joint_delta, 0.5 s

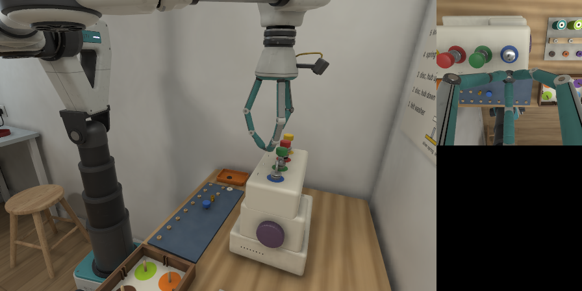R joints 96 36 -91 72 -86 94 -13, 621 -171 313, -1 1 -100, -66 -75 0, 12, tips 0 -11 198, 11 7 199, -12 6 199. Torso joints 421. Base. Camera 615 -671 500, -20 91 -36, 98 22 1

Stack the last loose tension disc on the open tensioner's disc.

R483481496451486480469488t500513495i482489492m519490492 B500500500
